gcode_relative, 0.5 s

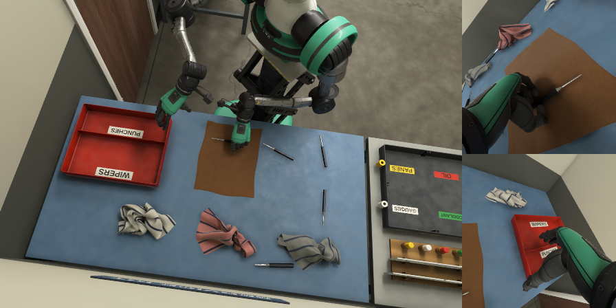R 536 12 1030, 0 0 -100, 100 0 0, 96, tips 15 -12 123, 21 106 124, 4 106 125, -13 107 122, -28 104 102. L 354 164 820, 0 0 -100, -74 -67 0, 10, tips 18 -29 106, 18 -65 108, 7 -43 74, -10 -40 65, -21 -38 59. Base. Camera 769 518 2083, -27 -24 -93, -78 62 7

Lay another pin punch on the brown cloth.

T2 G91 G1 X3.4 Y16.1 Z36.6 A0.5 B-0.1 C-6.7 S11.3
T2 M100 (thumb) 0.0 1.1 -0.5
T2 M100 (index) -0.2 -1.2 0.0
